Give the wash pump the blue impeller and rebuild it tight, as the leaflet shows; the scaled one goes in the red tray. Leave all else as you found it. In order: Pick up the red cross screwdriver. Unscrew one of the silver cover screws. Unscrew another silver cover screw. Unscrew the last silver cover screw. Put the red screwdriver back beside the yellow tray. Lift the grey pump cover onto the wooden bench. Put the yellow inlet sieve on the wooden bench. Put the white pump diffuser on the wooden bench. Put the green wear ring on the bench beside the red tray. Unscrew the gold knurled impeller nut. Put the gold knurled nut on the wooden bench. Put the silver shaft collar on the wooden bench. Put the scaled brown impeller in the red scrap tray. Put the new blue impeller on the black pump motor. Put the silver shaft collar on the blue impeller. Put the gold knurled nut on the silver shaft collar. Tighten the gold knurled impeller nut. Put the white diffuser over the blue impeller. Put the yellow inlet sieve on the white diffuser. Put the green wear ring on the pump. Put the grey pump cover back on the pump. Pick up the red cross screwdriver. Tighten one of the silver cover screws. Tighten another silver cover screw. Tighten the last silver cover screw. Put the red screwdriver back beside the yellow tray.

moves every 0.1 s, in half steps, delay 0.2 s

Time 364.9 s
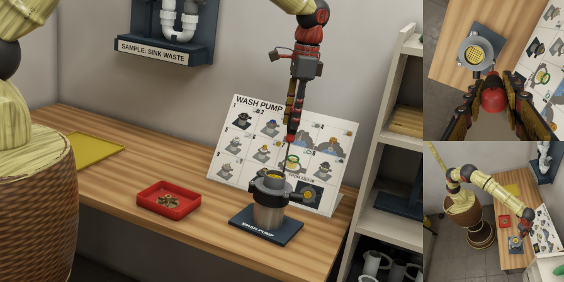C521 R562589548500600499490501600030e471484511

R494496498500378500500
R494494498501380498500
R494496498500380500500
R495496497500380500500
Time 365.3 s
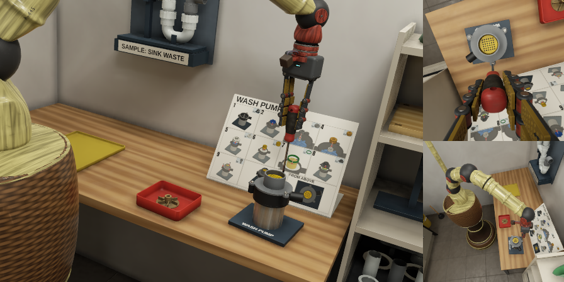C521 R562589549500600500417500556030e470483511

R495496497500380500500
R495496497502380501500
R496494495500378500500
R496494495501378498500
